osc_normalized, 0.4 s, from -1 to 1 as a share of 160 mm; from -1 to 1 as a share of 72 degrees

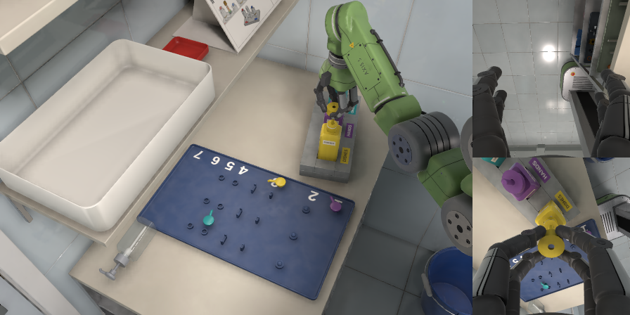R 432 -481 1074, 0 0 -100, -91 41 0, 11, tips 18 -14 146, 18 13 146, -18 15 146, -18 -14 146. L 468 359 1043, 0 0 -100, 0 -100 0, 126, tips 18 74 147, 18 -74 147, -18 -74 147, -18 74 147. Base. Camera 189 321 1873, 37 -52 -77, -86 -51 -7

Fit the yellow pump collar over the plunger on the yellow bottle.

[0.003, -0.023, -0.007, 0.002, 0.002, 0.051, 1.00, 0.000, 0.000, 0.000, 0.000, 0.000, 0.000, 0.000, 0.000, 0.000, 0.000, 0.000, 0.000, 0.000, 0.000, 0.000, 0.000, 0.000, 0.000, -1.00, 0.000, 0.000, 0.000, 0.000, 0.000, 0.000, 0.000, 0.000, 0.000, 0.000, 0.000, 0.000, 0.000, 0.000, 0.000]
